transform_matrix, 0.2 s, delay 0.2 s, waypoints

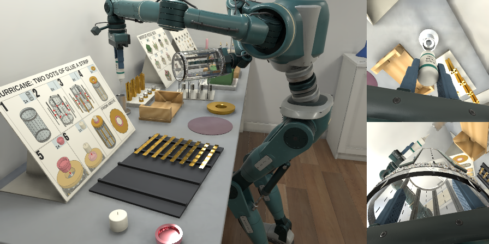R 329 141 186, 50 87 -1, -41 23 -88, 82. L 556 395 204, 0 0 -100, 86 -51 0, 29. Base. Camera -286 1220 459, 51 -77 -40, -83 -55 0
right matrix: 0.760 -0.413 0.501 0.329 -0.446 0.229 0.865 0.141 -0.472 -0.881 -0.010 0.186; gripper: 0.082
left matrix: 0.509 0.861 0.000 0.556 0.861 -0.509 0.004 0.395 0.003 -0.002 -1.000 0.204; gripper: 0.029
base: 0.000 0.000 0.000

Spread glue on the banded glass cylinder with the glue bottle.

right matrix: 0.764 -0.407 0.502 0.329 -0.440 0.240 0.865 0.141 -0.472 -0.881 0.004 0.188; gripper: 0.110
left matrix: 0.509 0.861 -0.005 0.509 0.861 -0.509 0.002 0.340 -0.001 -0.005 -1.000 0.284; gripper: 0.026
